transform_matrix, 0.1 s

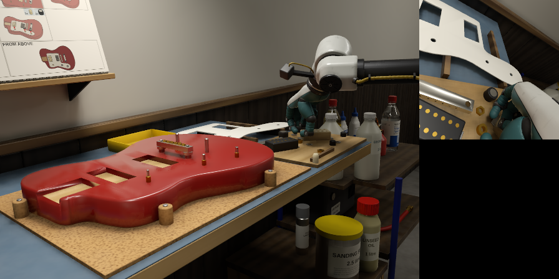R 409 -542 24, 0 0 -100, 67 -74 0, 12, tips 18 28 107, 17 66 108, 7 43 74, -10 40 66, -21 39 59. Base. Camera 221 414 258, 40 -89 -24, -91 -40 -4
matrix: 0.744 0.668 0.002 0.409 0.668 -0.744 0.001 -0.542 0.002 0.000 -1.000 0.024; gripper: 0.012; thumb: 0.018 0.028 0.107; index: 0.017 0.066 0.108; middle: 0.007 0.043 0.074; ring: -0.010 0.040 0.066; little: -0.021 0.039 0.059
base: 0.000 0.000 0.000

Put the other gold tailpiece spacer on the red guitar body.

matrix: 0.744 0.668 0.002 0.409 0.668 -0.744 0.001 -0.542 0.002 0.000 -1.000 0.018; gripper: 0.011
